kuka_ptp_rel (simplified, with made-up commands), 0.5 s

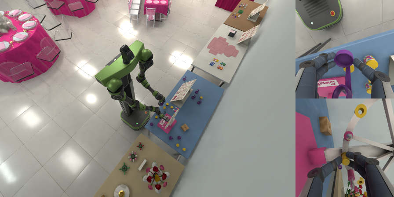R joints -44 17 40 -70 -38 98, 601 50 113, 100 -6 4, -4 0 100, 7, tips 0 -13 145, 12 11 146, -12 11 146. L joints -8 -21 103 -37 -66 -92, 373 228 70, 14 -11 -98, 41 91 -5, 40, tips 0 28 145, 12 -30 146, -12 -29 146. Torso joints 721. Base. Camera 636 -519 1746, -26 37 -89, 80 60 2

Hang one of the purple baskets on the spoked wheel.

R: GRIP(20.2)
R: SET_thumb({thumb_x 0.0, thumb_y -16.8, thumb_z 3.8})
R: SET_index({index_x 0.0, index_y 15.0, index_z 2.8})
R: SET_middle({middle_x 0.0, middle_y 15.5, middle_z 3.2})
L: GRIP(25.4)
